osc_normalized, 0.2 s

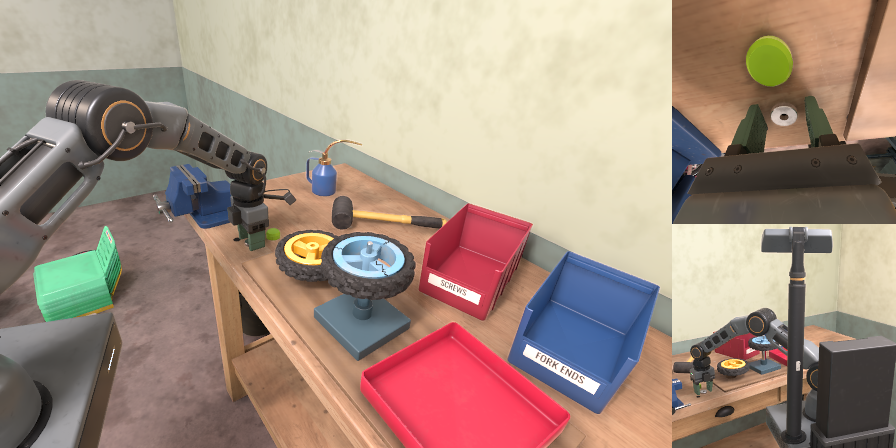R 442 412 15, 0 1 -100, 32 -95 0, 49. Camera 390 -392 519, 27 82 -50, 96 -29 5

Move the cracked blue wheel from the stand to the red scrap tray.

[-0.001, -0.005, 0.080, 0.000, 0.000, 0.000, -0.04]
